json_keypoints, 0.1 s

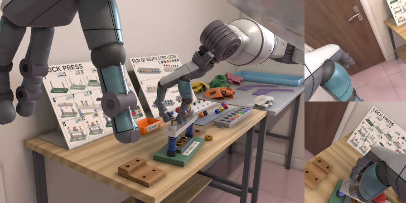R 708 -103 146, 0 0 -100, 100 0 0, 16, tips 21 40 153, 34 75 154, 9 76 154. L 598 428 306, 0 0 -100, -100 0 0, 119, tips 22 14 152, 30 -130 154, 6 -130 154. Base. Camera 396 625 387, 45 -86 -24, -88 -47 2
{"right": {"points": [707.6, -104.0, 265.9, 690.3, -103.4, 145.8, 726.0, -103.5, 146.0], "thumb": [21.4, 39.8, 153.0], "index": [34.1, 75.4, 154.2], "middle": [8.8, 76.5, 154.2]}, "left": {"points": [598.4, 428.0, 426.3, 528.7, 428.0, 306.4, 667.7, 428.1, 306.2], "thumb": [21.5, 13.6, 151.9], "index": [29.9, -129.6, 153.6], "middle": [5.8, -130.2, 154.5]}, "base": [0.0, 0.0, 0.000]}

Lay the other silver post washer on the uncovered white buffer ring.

{"right": {"points": [707.5, -103.8, 262.7, 697.8, -103.3, 142.7, 718.4, -103.3, 142.8], "thumb": [21.5, 44.5, 151.8], "index": [33.5, 73.7, 153.9], "middle": [8.8, 75.2, 153.6]}, "left": {"points": [598.3, 428.3, 426.3, 528.6, 428.2, 306.4, 667.6, 428.3, 306.2]}}
